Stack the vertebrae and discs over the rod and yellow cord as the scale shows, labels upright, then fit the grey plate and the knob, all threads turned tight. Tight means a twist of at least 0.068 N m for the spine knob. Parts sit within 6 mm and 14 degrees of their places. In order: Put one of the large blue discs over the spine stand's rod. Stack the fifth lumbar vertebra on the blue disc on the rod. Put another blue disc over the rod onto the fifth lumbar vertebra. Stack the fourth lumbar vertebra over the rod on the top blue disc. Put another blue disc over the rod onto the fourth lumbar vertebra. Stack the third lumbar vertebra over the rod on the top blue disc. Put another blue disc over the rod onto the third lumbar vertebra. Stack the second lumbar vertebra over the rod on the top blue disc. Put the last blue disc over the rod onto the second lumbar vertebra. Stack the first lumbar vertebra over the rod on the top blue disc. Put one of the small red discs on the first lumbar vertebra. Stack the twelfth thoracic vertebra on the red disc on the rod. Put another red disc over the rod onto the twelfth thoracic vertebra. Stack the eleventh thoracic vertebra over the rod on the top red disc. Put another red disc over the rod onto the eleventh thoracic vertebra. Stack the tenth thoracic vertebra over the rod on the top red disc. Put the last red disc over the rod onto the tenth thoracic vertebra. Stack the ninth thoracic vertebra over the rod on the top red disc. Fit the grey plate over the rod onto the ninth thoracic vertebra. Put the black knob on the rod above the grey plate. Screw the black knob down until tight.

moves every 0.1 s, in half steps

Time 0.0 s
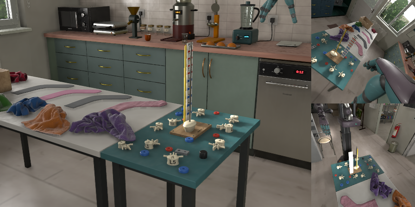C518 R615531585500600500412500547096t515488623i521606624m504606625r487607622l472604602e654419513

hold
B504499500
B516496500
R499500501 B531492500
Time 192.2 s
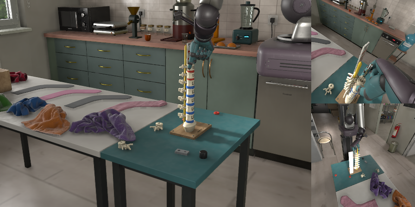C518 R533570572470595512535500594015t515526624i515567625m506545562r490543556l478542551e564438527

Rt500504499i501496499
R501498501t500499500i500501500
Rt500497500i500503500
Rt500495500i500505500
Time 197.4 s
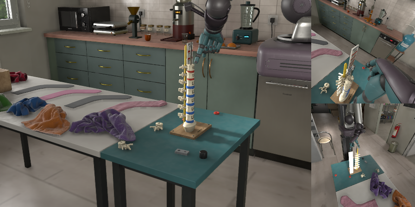C518 R541563569470595512536500593070t515489623i515604624m506544574r490541566l478539559e575432523

R526554553493522493500
R541578576490528493500t500512499i500487491
R561598590491528494500t500510494i501488484
R572606595493524496500t500512488i501489487
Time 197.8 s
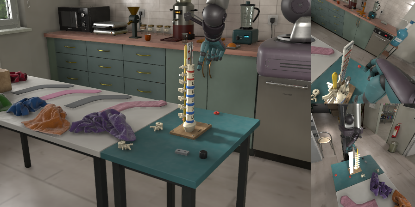C518 R547574580475596511548503588044t515504623i515582616m506544574r490541566l478539559e564439532

R579610594497518500500t500512484i501491492
R579610591501514501500t501511487i501498498e464602635
R578612589504510504500t500505497i500498499
R572614589506506506500i501495499m500500499r500500499l500500499
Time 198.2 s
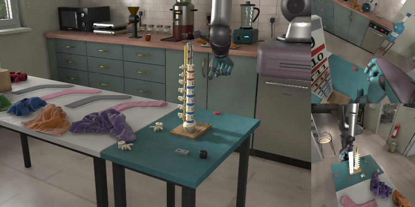C518 R559592595477596513556503583027t516517608i517574608m506544574r490541566l478539559e556455553

R562614591507506507500t500504499i500498500m500499500r500499500l501500500
R550614593509506506500t500501497m500500501
R533614593509508506500m500500501l500500501
R517612592507512504500t501501499
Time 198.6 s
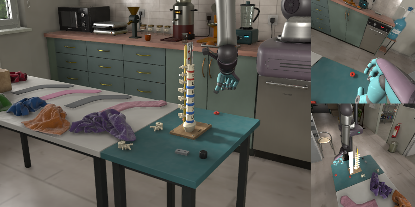C518 R567609609474595516559502581024t516519607i517572608m506543575r490540566l479539559e559475574

R503606586506514503500t500503499i500497499m500500499r500501499l500500499
R491596575504516501500t501503500i500501500r500501500l501500500
R488574553503512500500t500501500i500501500
R491550530l500500501
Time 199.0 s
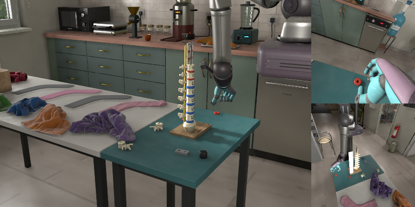C518 R567628624474594521565501576022t517521607i517572607m506543574r490541566l479539559e558493580

R495526511
hold
R500502500
hold
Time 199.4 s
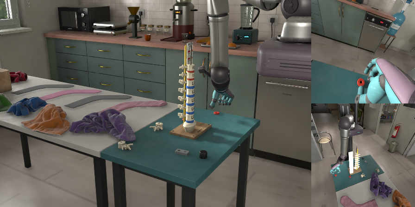C518 R566631626475594522566500575022t516521607i517573607m506543574r490541566l479539560e556497580

hold
R506512503500502500500
R510528507
R513542510
R510546507t501505500i501495500
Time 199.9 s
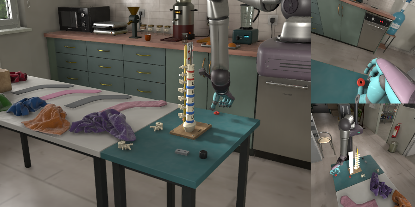C518 R568635627475594522567500575022t516521607i517573607m506543574r490541566l479539560e557501581

R507540504
R503530500
R503518500i500495500
Rt500501500
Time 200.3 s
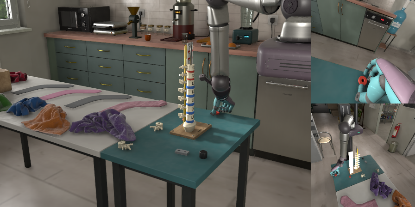C518 R568640628475594522567500575014t517526607i518567607m506543574r490541566l479539560e557506582

R501502499t500502500i500495501
Rt500503500i501495500
Rt499500500i500499500
Rt500502499i501498498m500500499r500500499l500500499
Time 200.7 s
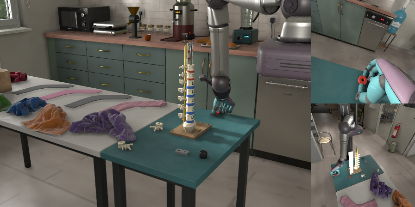C518 R568641628475594522567500574012t517527607i518564608m506543574r490541566l479539560e557506582

Rt500505498i501496497m500500497r500500497l501500497
hold
Rt500503499m500500497r500500497
Rt500500499i500498499m500500497r500500497l501500497
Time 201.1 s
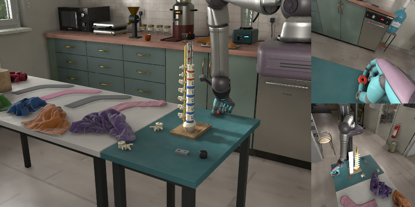C518 R568641627475594522567500574011t518528606i518564608m506543570r490541563l479539557e557507582

Rm500500497
Rm500500497r500500497
Rm500501498r499501498l500501499
hold
R499498499t499502500i500497499
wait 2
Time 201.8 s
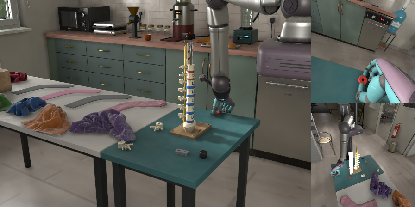C518 R568641627475594522567500574011t517528606i518564608m506544567r490541560l479540554e557507582

hold
R501496499
R501490499
R501476496
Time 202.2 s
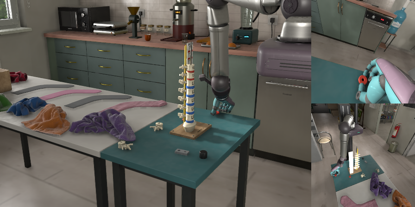C518 R568640627475594522567500574011t517528606i518565608m506544567r490541560l479540554e557506582

R503458494500502500500
R503422486501504499500
R502388477500506497500
R502362466500510497500
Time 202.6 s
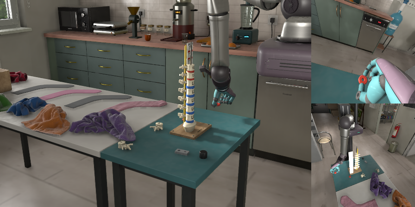C518 R568630626476594523568499573011t517528606i518565608m506544567r490541560l479540554e556496580

R502354458500510497500t501501499i501495498l500501499
R501352453500510497500t501502499m500500499r500501499
R501354450500510497500t500503499i501494498m500500498r500501498l500501498
R496356446499510499500m500500497r500501497
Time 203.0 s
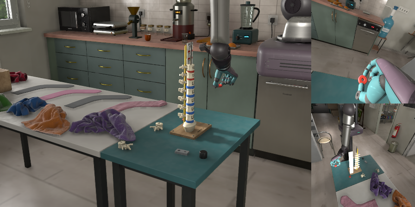C518 R568603618479595524573498569011t518528607i518564608m506544565r490542559l478541553e555473568

R495358442500510500500t499505498i501493497l500501498e522368399
R491362438500508500500m500501498r500501498
R486366437500506500500
R481372434499506501500
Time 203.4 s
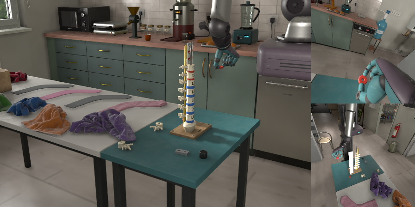C518 R566580608480595526576498566012t518528607i518564608m506545563r490543556l478542551e560451551

R473376433
R465382427500504503500
R456388424500504503500
R445396422
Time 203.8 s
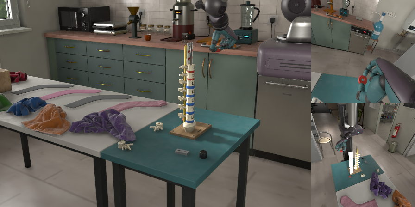C518 R560561596480594526577499563012t518528607i518564608m506545563r490543556l478542551e573436535

R434404419499504501500
R421418418499504501500
R412432418499504501500
R405452422499504501500
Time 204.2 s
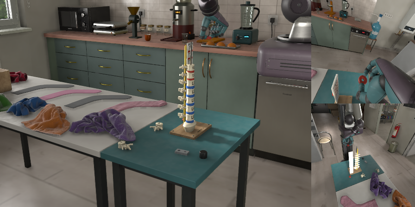C518 R548547583479594527579500562012t518528607i518564608m506545563r490543556l478542551e583430524

R406470428500504500500
R417492442500504500500
R437508456500504500500
R461516474t500504498i501494498
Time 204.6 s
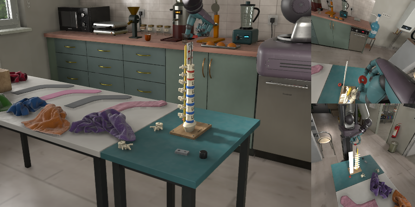C518 R534546574480594527580499560012t518528607i518564608m506545563r490543556l478542551e578431523

R480518486t500502498i501496498
Rt500501499i501497499m500499502r500500501l501499501
R499506499499500501500r500499502l501499502
Rm500499503
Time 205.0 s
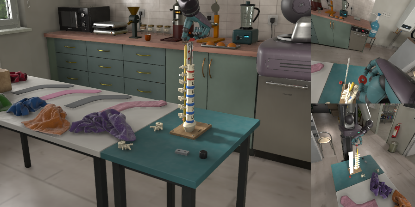C518 R532548573480594527580500560011t518528607i518564608m506544565r490542558l479541552e575432523

Ri500496498r500499502
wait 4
R504498501
hold
hold
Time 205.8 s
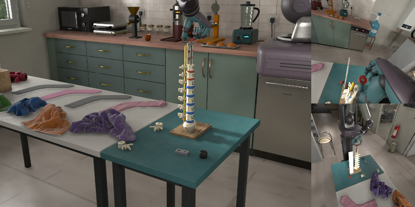C518 R532548573480594527580500560011t518528607i518564608m506544566r490542559l479541553e575432524

R504500499
R504504499
R503508497
R503514500
R503516500
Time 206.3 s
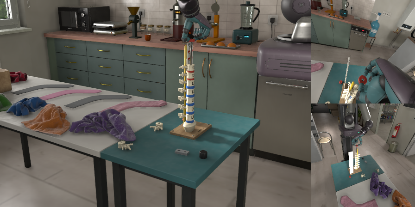C518 R533549572480594527580500560011t518528607i518564608m506544566r490542559l479541553e574433524

R503520500
R503532500
R503548500
R503566500
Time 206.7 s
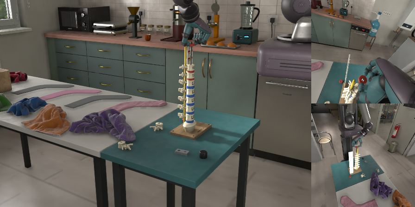C518 R533553572480594527580500560011t518528607i518564608m506544566r490542559l479541553e570435525

R503578500
R503572500
R503558500
R503538500
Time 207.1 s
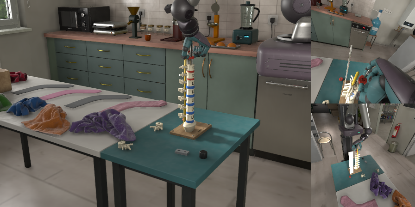C518 R532566572480594527580500559011t518528607i518564608m506544566r490542559l479541553e561440528

R504524501
R503516500
R503510500
R503508500
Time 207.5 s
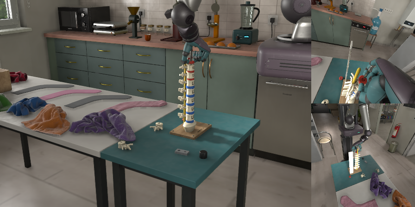C518 R533570572480594527580500560011t518528607i518564608m506544566r490542559l479541553e558442529

hold
hold
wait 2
Ri500498499
Rt500501500i500499500
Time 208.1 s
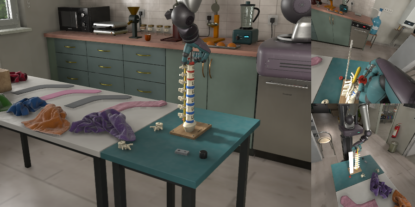C518 R533570572480594527580500560011t518528607i518564608m506544566r490542559l479541553e557443529

Rt500498500i500502500
Rt499495500i499504500
Rt499492500i499508499m500500502r500500502l500499501
Rm500499505r500499504l500499504
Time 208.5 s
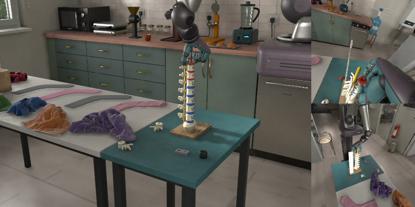C518 R533570572480594527580500560020t517522607i517570608m506544567r490541560l479540554e557443529

Rt499497500m500500506r500499505l500499504
Ri500501500m500500505r500499504l500499504
R503498500t500501499m500500503
Rm500500502r500500502
R506496494i500501501l501500501
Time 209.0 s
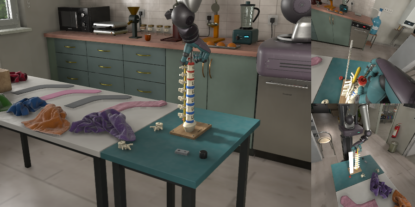C518 R533570572480594527580500560022t517521606i517573607m506543573r490540565l478539558e557443529

R510498484i500501500
R508498469499500501500t500499500
R502500449497502503500
R485502435494504506500
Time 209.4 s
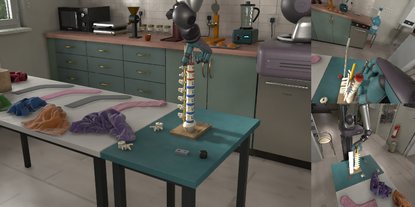C518 R533570568480594526580501559023t517520606i517573607m506544574r490540566l479539559e558442528

R465510430492504506500
R445522436492506506500
R430534449492508506500
R420548464490512504500e439550502
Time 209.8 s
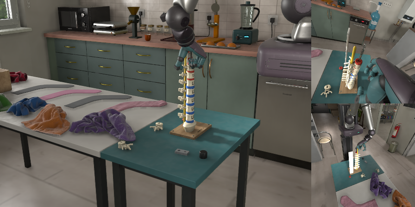C518 R527572558478595524582505557024t517520606i517574607m506544574r490540566l479539559e554445526

R416562480490514504500
R418576501492516503500
R423586520493518502500
R428596536494522500500
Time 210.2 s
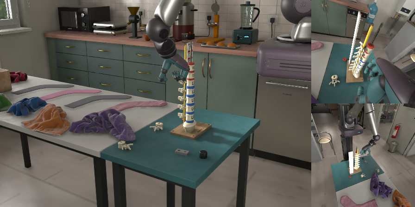C518 R512584556478595521587509549024t517520606i517574607m506544574r490540566l479539559e542456529

R439602549496526499500
R450608560496528499500
R460612570496530499500
R472614578497532500500
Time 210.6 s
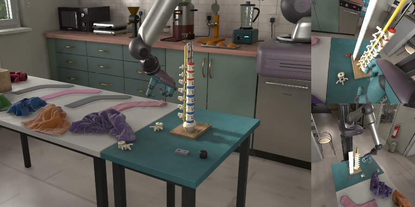C518 R503600563482596521593509536024t517520606i517574607m506544574r490540566l479539559e532476537

R483616584497534500500e471636556
R494614584497536500500e484638560
R504610582497536500500e504634571
R511594572496532501500e515618570
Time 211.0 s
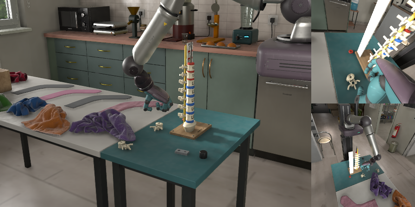C518 R500619577487597523598509517024t517520606i517574607m506544574r490540566l479539559e529498547

R514572555497526503500
R512546537499518501500
hold
hold
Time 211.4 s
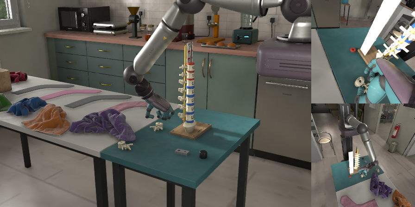C518 R501631586490597523600509503024t517520606i517574607m506544574r490540566l479539559e531510554

hold
hold
R504510501
R506522500500500503500
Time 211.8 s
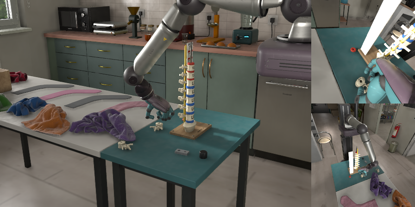C518 R501632586490597523600509502024t517520606i517574607m506544574r490540566l479539559e531511554

R507532501
R506536500t500504500i500495500
R504530501
R503522500
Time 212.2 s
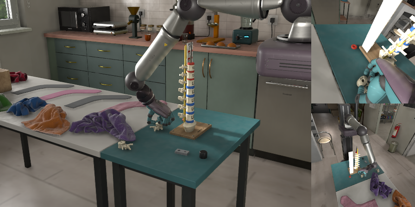C518 R502638586490597523599510502019t517523606i517569607m506544574r490540566l479539559e531515555

R503512500t500503500i500495500
R501506499
Rt500502500i500495500
Rt500499500i500499500
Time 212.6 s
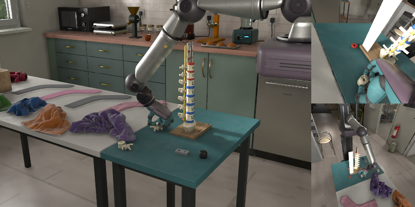C518 R502639586489597523599510502016t517524606i517566608m506544574r490540566l479539559e531517554

Rt500503499i501496498m500500498r500500498l500500498
Rt500507498i501494497m500500497r500500497
Rm500500497l501500497
Rt500507498i501492497m500500497r500500497
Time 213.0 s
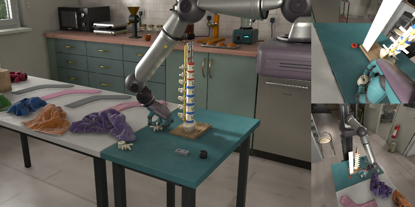C518 R502639586489597523599510502015t517525606i517566607m506544571r490540563l479539557e531517554

Rt500508498m500500497r500500497l501501498
Rt500507498m500500497l500500498
Ri502491497m500500497r500500497l500500498
Rt501508497m500500497l500500498
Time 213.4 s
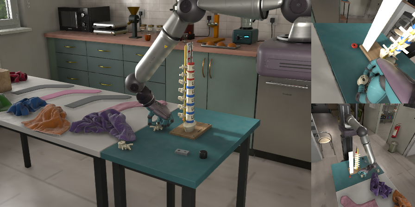C518 R502639586489597523599510502014t517526606i518566608m506544567r490540560l479539554e531517554

R503498500500502500500m500500497r500501497l500501498
R503496500i501490496m500500497l500501498
R503492500r499501498
R501486499500500500500
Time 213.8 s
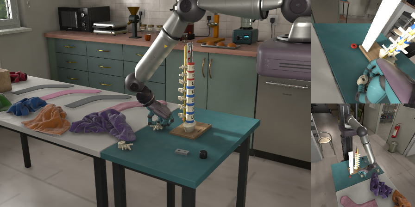C518 R502638586490597523599510501014t518526606i517566608m506544564r490541557l479540552e531517554

R498478487m500501498r499501498l500501499
R494470469
R492468445500498497500
R496474421500498494500e487476476
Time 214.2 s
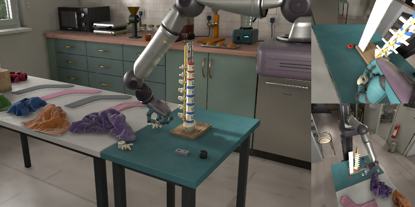C518 R501634580490597523600509502014t518526606i517566608m506545562r490542556l478541551e530512553

R507484404500498494500e484478471
R527496395500498494500e484478468
R546504386500498494500e484476465
R566510383e482476461
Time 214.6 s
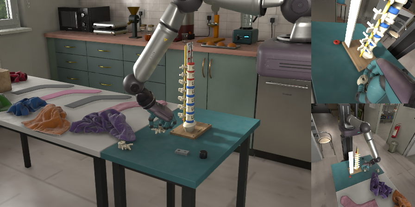C518 R506633563494597523600506503014t518526606i517566608m506545562r490542556l478541551e528508548

R569514391
R561520411t499507497r500501500
R544522440499500499500
R526522464
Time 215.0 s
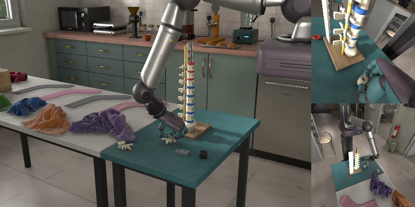C518 R514637549494597523600505503014t518526606i517566608m506545562r490543556l478541551e525506542

R514516483
R506510494
hold
hold
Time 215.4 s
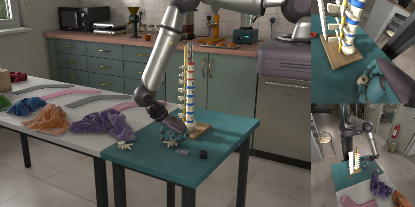C518 R515638547495597523600505503014t518526606i517566608m506545562r490543556l478541551e525508542

hold
Rt499503499i501495498
R503498500t500500501i500499500
Rt500498500i500502500
Rt500495501i500504500
Rt499493500i499508499m500499503r500499502l500499501
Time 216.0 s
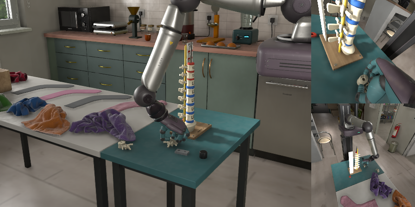C518 R515638547495597523600505503016t518525607i517568609m506545562r490543556l478541551e525508542

Ri499506499m500498507r500499504l501497503
Rt499498499m500499509l500498505
Ri500500499m500499507r500499507l500499503
R501498501i500499500m500501505r500499505l500500502
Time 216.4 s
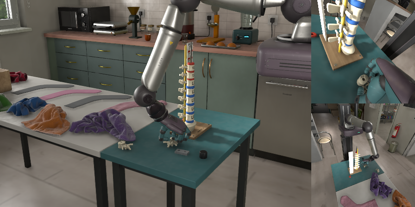C518 R515638547495597523600505503024t517519607i516574607m506543570r490541560l478539555e525507542

Rr500499505l501500502
R501492501500494500500m500501502r500500502
R501486501499484501500m500500501
R503478503497464500500r500500501l500500502
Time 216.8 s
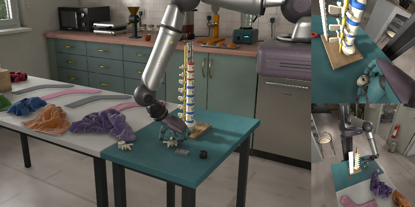C518 R515637547494597522600505506024t517520606i516573607m506544574r490540566l479539557e525506541

R503476503494442500500
R503476503493424499500
R503480503492414500500l500500501e492456456
R504484504493410499500
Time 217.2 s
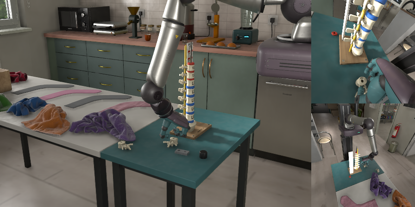C518 R515634548487598515591506542024t517520606i516573608m506544574r490540566l478539559e524499537

R503486503493410499500
R503488503496410499500
R501490504496410499500
R503492503496412499500
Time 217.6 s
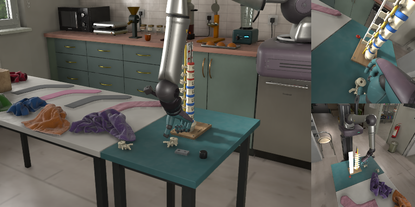C518 R515632548483598504558507581024t517520606i516573608m506544574r490540566l478539559e523493528

R500492503496416499500
R501494501497418497500
R500496500499422499500
R503496500499424499500
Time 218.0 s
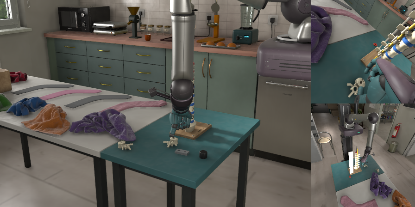C518 R515631548485599494515508599024t517520606i516573608m506544574r490540566l478539559e522491520

R503496500499424501500
R501496499499424501500
R500498500499422504500
R499498499499422504500
